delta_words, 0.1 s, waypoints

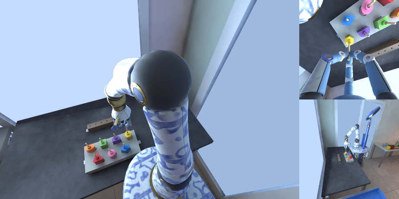R -132 597 347, 2 100 -1, -78 2 62, 0, tips 0 -10 146, 7 4 146, -6 4 146. Base. Camera 802, 0 75 66, 100 0 0

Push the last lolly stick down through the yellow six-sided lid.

R down 1 close 1t500509495i491492494m510494494 B501500500
